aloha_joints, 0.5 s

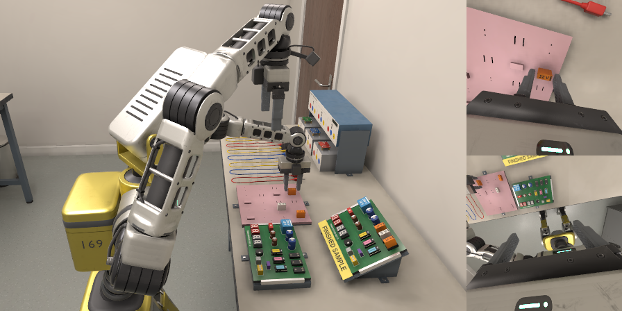R joints 160 -12 -130 48 -8 110 -132, 337 52 476, 0 0 -100, 0 -100 0, 110. L joints 87 54 -98 62 93 -80 -84, 526 430 33, 0 0 -100, 100 -4 0, 37. Torso joints 413. Base. Camera 149 -753 793, 11 88 -46, 99 -12 1
[1.516, 0.942, -1.706, 1.088, 1.626, -1.392, -1.467, 0.34, 2.800, -0.218, -2.271, 0.841, -0.133, 1.912, -2.303, 1.00, 0.413, 0.000, 0.000, 0.000]

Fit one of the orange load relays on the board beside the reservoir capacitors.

[1.493, 0.936, -1.704, 1.078, 1.623, -1.372, -1.471, 0.00, 2.800, -0.218, -2.271, 0.841, -0.133, 1.912, -2.303, 1.00, 0.413, 0.000, 0.000, 0.000]
